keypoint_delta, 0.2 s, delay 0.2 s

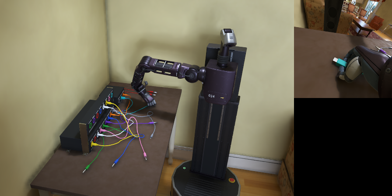R 53 1057 1812, 27 93 24, 66 0 -75, 5, tips 15 26 89, 15 51 91, 5 36 60, -8 33 53, -18 33 48. Base. Camera 1054, 1 48 88, 100 -1 0

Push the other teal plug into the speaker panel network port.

R500471500503499497496499505t500504499i501495499m500500496r500500497l500500497 B500500500
